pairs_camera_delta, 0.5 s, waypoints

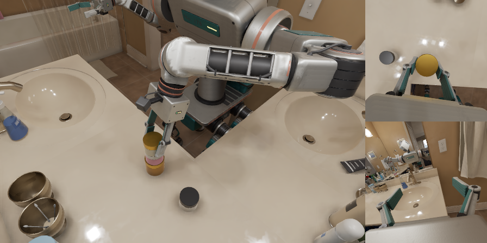R -518 -534 1023, -65 57 -50, -76 -45 47, 144. L -83 65 611, -29 78 56, -61 -60 52, 55. Camera 627, 6 -69 -72

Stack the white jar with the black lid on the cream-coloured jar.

R: position x=+0 y=+0 z=+0 | L: position x=+0 y=+1 z=+1 rotation rx=+0.0 ry=+0.0 rz=+0.1 grip=+37
